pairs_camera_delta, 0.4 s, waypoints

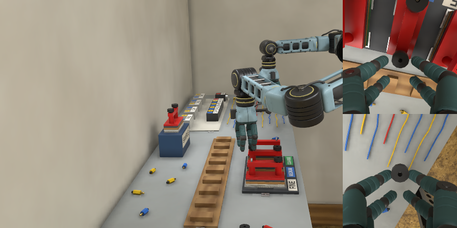R 431 -71 2119, 6 97 24, 98 -11 19, 22, tips 19 -19 131, 19 20 131, -19 13 129, -19 -13 130. L 247 100 1582, 7 97 24, 4 24 -97, 33, tips 18 25 131, 19 -25 131, -19 -24 131, -19 24 131. Base. Camera 596, -6 -97 -24

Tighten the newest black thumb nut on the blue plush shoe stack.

R: position x=+0 y=+0 z=+0 grip=-16 thumb thumb_x=+0 thumb_y=+4 thumb_z=-1 index index_x=+0 index_y=-7 index_z=-2 | L: position x=+0 y=+1 z=+0 rotation rx=-0.5 ry=-0.2 rz=+0.4 grip=-11 thumb thumb_x=+0 thumb_y=-5 thumb_z=+0 index index_x=+0 index_y=+6 index_z=+0 middle middle_x=+0 middle_y=+5 middle_z=+0 ring ring_x=+0 ring_y=-5 ring_z=+0 | base forward=+0 left=+0 turn_left=+0.0
